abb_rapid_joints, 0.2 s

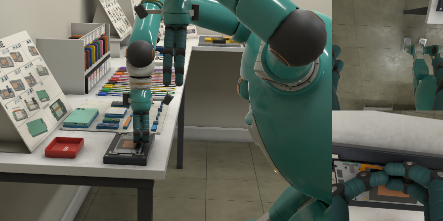R joints 139 27 -102 95 -71 65 169, 429 87 786, -1 0 -100, -18 98 1, 0, tips 0 -8 129, 12 5 130, -12 4 130. L joints 133 117 -64 122 -55 115 -47, 321 382 1038, 0 0 -100, 0 -100 0, 126, tips 0 75 145, 12 -74 147, -12 -74 147. Torso joints 338. Base. Camera 250 1468 1251, 8 -96 -26, -100 -9 2
T_ROB_R: MoveAbsJ [138.6,27.0,-102.4,94.8,-70.8,64.7,169.2], vmax, fine, tool0;
T_ROB_R: g_MoveTo 0.0;
T_ROB_R: Set_thumb [0.0,-7.5,128.9];
T_ROB_R: Set_index [11.5,4.6,130.4];
T_ROB_R: Set_middle [-11.5,3.8,130.0];
T_ROB_L: MoveAbsJ [132.8,117.4,-63.5,121.7,-55.3,114.8,-47.1], vmax, fine, tool0;
T_ROB_L: g_MoveTo 126.1;
T_ROB_L: Set_thumb [0.0,75.1,145.4];
T_ROB_L: Set_index [11.5,-74.0,146.6];
T_ROB_L: Set_middle [-11.5,-74.0,146.6];
Set_torso [337.9];
Set_base [0.0,0.0,0.0];

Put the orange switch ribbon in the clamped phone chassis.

T_ROB_R: MoveAbsJ [138.1,27.0,-101.7,94.9,-71.4,65.4,163.6], vmax, fine, tool0;
T_ROB_R: g_MoveTo 0.4;
T_ROB_R: Set_thumb [0.0,-6.4,128.3];
T_ROB_R: Set_index [11.5,3.9,129.6];
T_ROB_R: Set_middle [-11.5,4.2,129.5];
Set_base [-0.2,0.0,0.0];
